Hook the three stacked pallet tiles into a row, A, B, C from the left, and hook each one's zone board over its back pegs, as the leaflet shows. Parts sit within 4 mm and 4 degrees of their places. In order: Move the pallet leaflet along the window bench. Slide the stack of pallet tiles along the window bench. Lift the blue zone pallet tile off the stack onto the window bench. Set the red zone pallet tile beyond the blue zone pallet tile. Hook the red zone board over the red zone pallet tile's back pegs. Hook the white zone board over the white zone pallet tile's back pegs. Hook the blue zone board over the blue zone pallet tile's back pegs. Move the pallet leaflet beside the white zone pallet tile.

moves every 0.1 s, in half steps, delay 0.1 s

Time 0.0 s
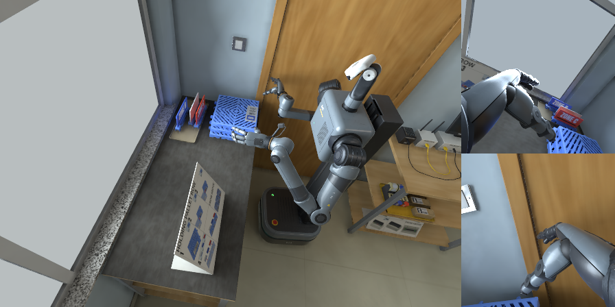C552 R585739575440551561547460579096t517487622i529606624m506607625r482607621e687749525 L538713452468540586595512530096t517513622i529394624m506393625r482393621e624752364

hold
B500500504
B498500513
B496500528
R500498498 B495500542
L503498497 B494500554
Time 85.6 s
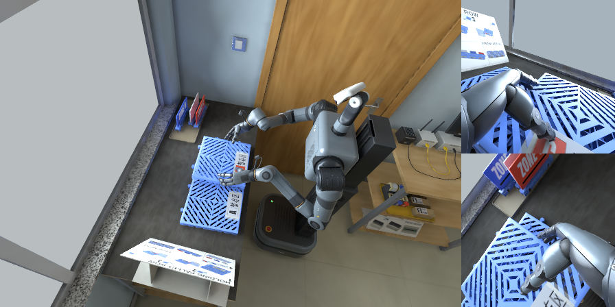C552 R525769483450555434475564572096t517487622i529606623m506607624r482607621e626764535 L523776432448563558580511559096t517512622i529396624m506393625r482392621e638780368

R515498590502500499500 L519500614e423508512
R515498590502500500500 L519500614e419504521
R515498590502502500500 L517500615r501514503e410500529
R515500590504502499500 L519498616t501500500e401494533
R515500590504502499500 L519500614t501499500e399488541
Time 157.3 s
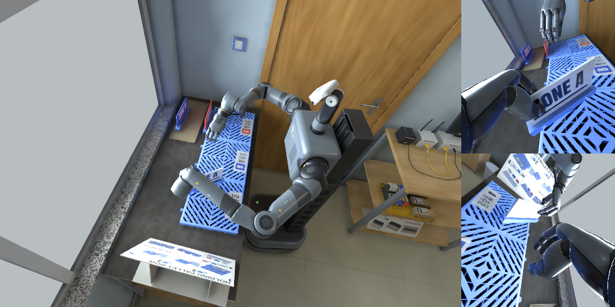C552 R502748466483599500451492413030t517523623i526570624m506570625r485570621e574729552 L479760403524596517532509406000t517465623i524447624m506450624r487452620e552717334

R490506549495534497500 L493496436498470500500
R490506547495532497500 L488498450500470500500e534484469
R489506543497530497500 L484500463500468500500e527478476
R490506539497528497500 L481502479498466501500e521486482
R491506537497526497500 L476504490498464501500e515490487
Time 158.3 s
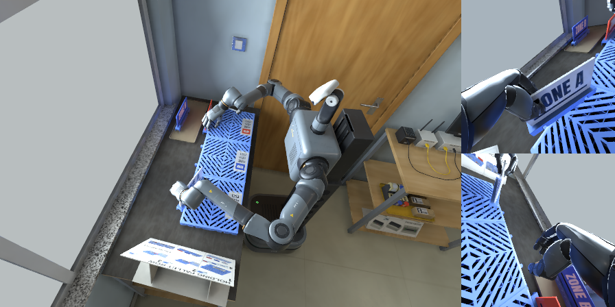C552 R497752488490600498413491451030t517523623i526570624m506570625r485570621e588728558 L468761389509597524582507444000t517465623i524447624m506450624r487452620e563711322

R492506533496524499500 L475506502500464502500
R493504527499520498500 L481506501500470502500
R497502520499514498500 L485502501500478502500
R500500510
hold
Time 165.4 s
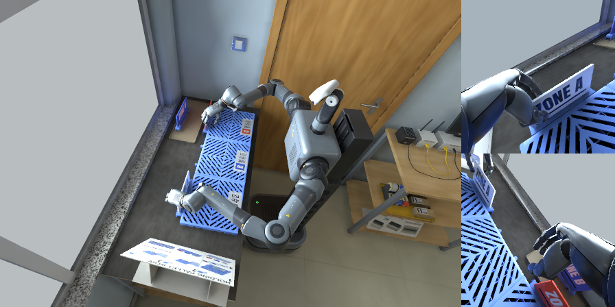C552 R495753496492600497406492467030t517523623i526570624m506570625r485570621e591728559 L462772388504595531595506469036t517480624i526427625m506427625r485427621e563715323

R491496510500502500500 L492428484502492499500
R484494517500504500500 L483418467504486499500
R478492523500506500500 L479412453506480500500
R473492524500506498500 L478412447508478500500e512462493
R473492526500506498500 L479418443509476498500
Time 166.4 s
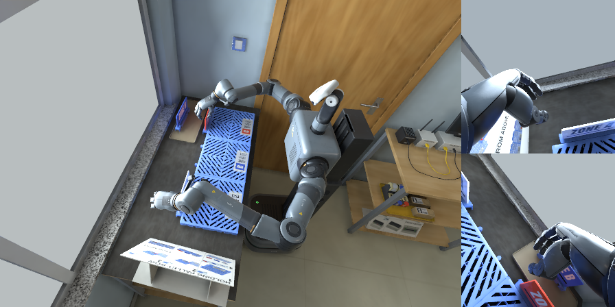C552 R483750507494600498403494476030t517523623i526570624m506570625r485570621e586727558 L454732364493591541600506505036t517480624i526427625m506427625r485427621e569700319

R462498538500508500500 L494466416511466499500
R461498540500508500500 L498466417511466499500
R462498538500508498500 L500468418511466499500
R462498538500510498500 L504474419511464499500e525482492
R460498537500510500500 L509478422511464499500
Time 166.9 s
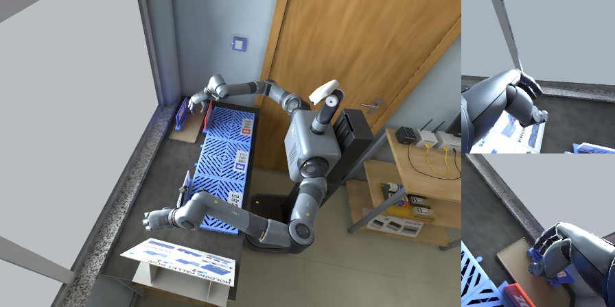C552 R473750517495600499402495483030t517523623i526570624m506570625r485570621e580727555 L452723342480586547593502537036t517480624i526427625m506427625r485427621e575697317

R460498537500508500500 L517482424511466499500
R461498540500508500500 L523486425511466499500
R462498538500508500500 L527488426511466499500
R462498538502508500500 L528490429511466499500
R462498538502508499500 L530492429511466499500
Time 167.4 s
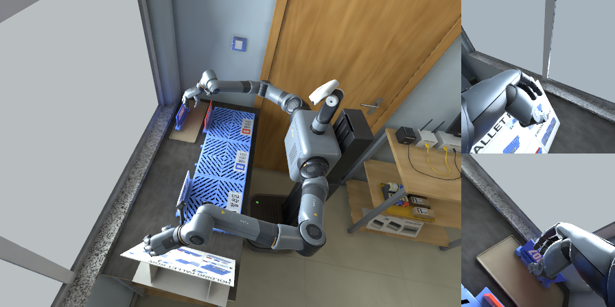C552 R462750528497600499400497491030t517523623i526570624m506570625r485570621e572726552 L456718321465582546576495565036t517480624i526427625m506427625r485427621e583693314

R462502538500510498500 L530494429511466499500
R461506540500510500500 L533500432511464499500
R461518540500508500500 L538506437511464499500
R459530539502508500500 L543514443511466499500
R462536536502508500500 L544520449511468499500
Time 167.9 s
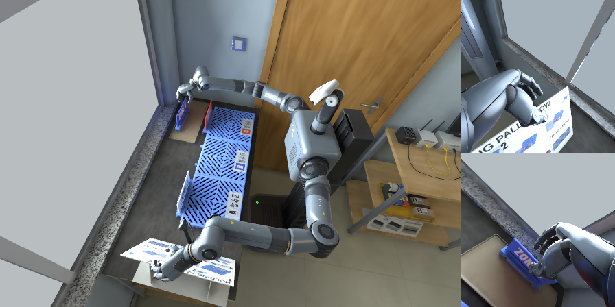C552 R451752538499600499400499499030t517523623i526570624m506570625r485570621e564725546 L464717302452577541551487585036t517480624i526427625m506427625r485427621e592689312

R470532528500506500500 L536520462509476498500
R481524520500504500500 L527514474504484499500
R491512510 L513508489502492499500
hold
R500500500 L500500502500500500500
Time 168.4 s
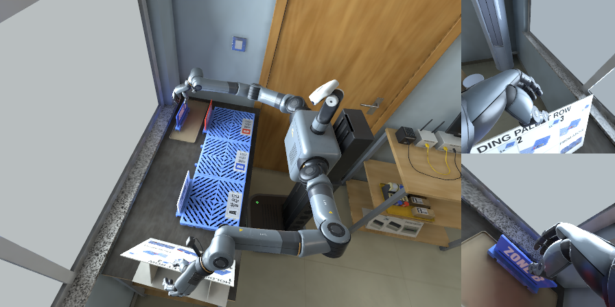C552 R444760544500600500400500503030t517523623i526570624m506570625r485570621e558725540 L473721293445575536533480592036t517480624i526427625m506427625r485427621e598686312

hold
hold
R500522500t500504500i500497500m500496500r500496500
R500546500t500505500i500496500m500495500r500495500
R500556500m500495500
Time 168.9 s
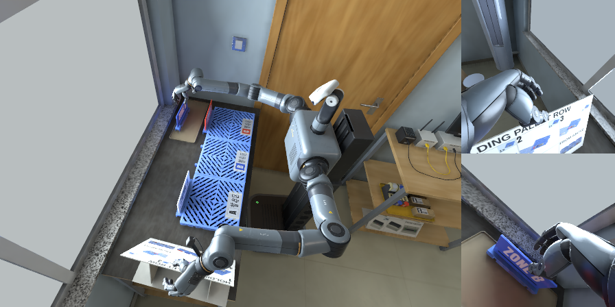C552 R444761544499600500400499503029t517524623i526570624m506569625r485570621e558726540 L472721293445575536533480592036t517480624i526427625m506427625r485427621e598686312

R500550500t500504500i500496500m500495500r500495500
R500546500i500496500m500495500r500495500
R500542502t500503500m500495500r500495500
R500526500t500503500i500496500m500495500r500495500
Rt500503500i500496500m500495500r500495500
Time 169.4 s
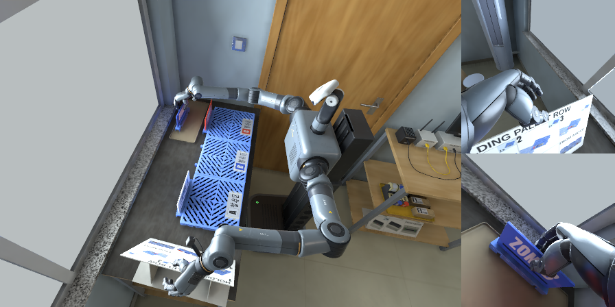C552 R444775545499600500400499503016t517530623i525563624m506561625r486561621e558731539 L472721293445575536533480592036t517480624i526427625m506427625r485427621e598686312

Rt500504500i500496500m500495500r500495500
Rt499504500i500496500m500494499r500495500
Rt499504500i500496500r500495500
Rt500504500i500496500m500496500
Rt500499500i500496500m500501500
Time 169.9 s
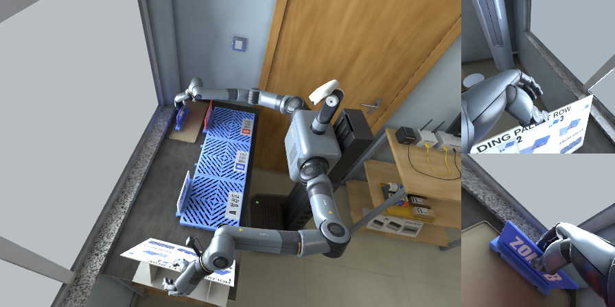C552 R444776544499600500400499503004t517535623i524558624m506554625r487554621e558731539 L472721293445575536533480592036t517480624i526427625m506427625r485427621e598686312

Rt500501500i500499500m500499500r500497500
Rt501513496i500495498m500496498
Rt503524491i499489495m500493497
Rt504530487i499485493m500491495
Rt504528487r500495497
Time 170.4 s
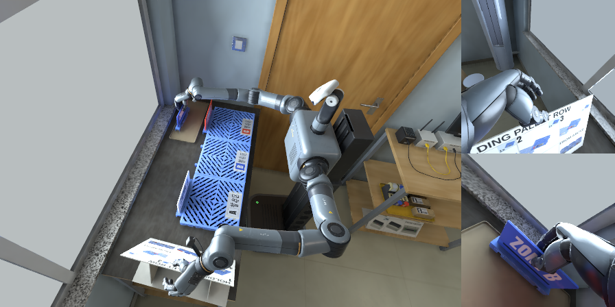C552 R444776544499600500400499503001t517537623i524556624m506553625r487551621e558731539 L472721293445575536533480592036t517480624i526427625m506427625r485427621e598686312

R500484500i499484493m500490495r500494497
R500458500e500480508
R503432495r500496498e501470515
R507418487
R517432465
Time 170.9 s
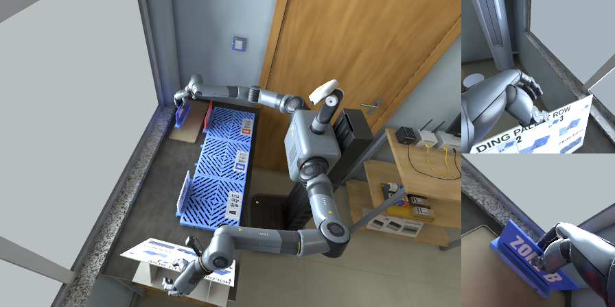C552 R444768544499600500400499503000t517538623i524556624m506553625r487550621e559728540 L472721293445575536533480592036t517480624i526427625m506427625r485427621e598686312

R529464433
R541494411
R544502406
R543502401
R543502401502498500500
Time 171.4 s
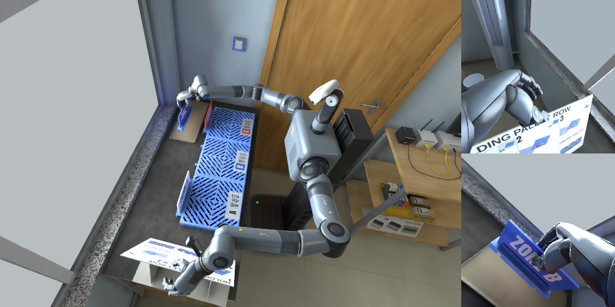C552 R453759526499600500400499503000t517538623i524556624m506553625r487550621e564729545 L472721293445575536533480592036t517480624i526427625m506427625r485427621e598686312

R543506401
R543508401
R542510403499498498500
R544510404e495514488
R544512404500498498500
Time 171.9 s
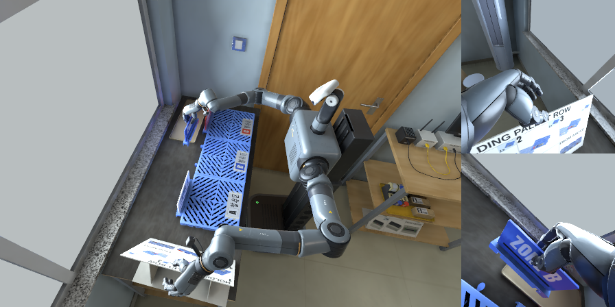C552 R464760500498600500400498502000t517538623i524556624m506553625r487550621e566735544 L472721293445575536533480592036t517480624i526427625m506427625r485427621e598686312

R542512405500496500500
R538510415
R529508433
R518504459
R508502483t503527488
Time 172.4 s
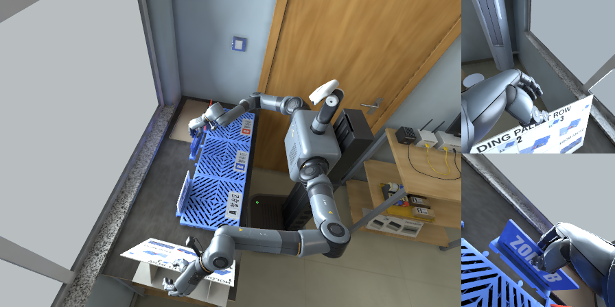C552 R475763477499600500400499500000t517538623i524556624m506553625r487550621e563740538 L472721293445575536533480592036t517480624i526427625m506427625r485427621e598686312

hold
hold
hold
R500498500500498500500
R501500496
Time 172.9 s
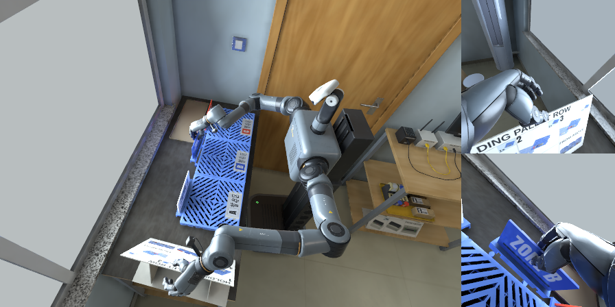C552 R476764474499600500400499500000t517538623i524556624m506553625r487550621e563740538 L472721293445575536533480592036t517480624i526427625m506427625r485427621e598686312

R500504494500498502500
R500506492498496501500
R500506490
R500506490498496501500
R500506490498496501500
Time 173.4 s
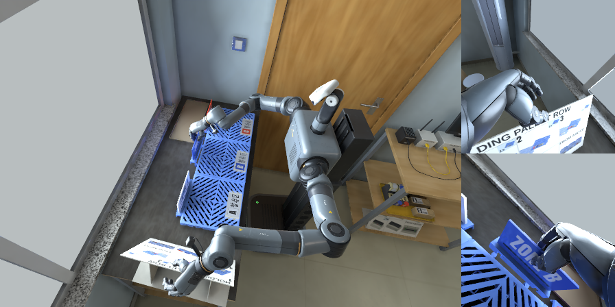C552 R476765473498600499400498498000t517538623i524556624m506553625r487550621e563741537 L472721293445575536533480592036t517480624i526427625m506427625r485427621e598686312

R502506492498496501500
R500506492
R499508496
R500508500
R500510502
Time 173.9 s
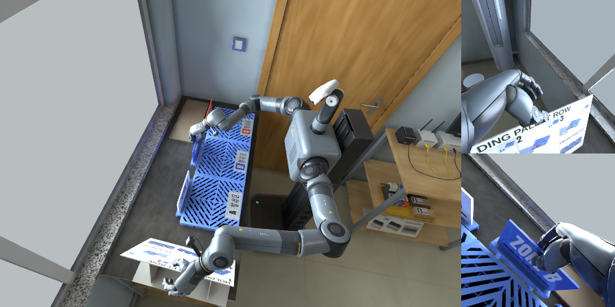C552 R476767470497600497400497495000t517538623i524556624m506553625r487550621e563742537 L472721293445575536533480592036t517480624i526427625m506427625r485427621e598686312

R500510500
R502510499
R504508499
R508506500
R508506500
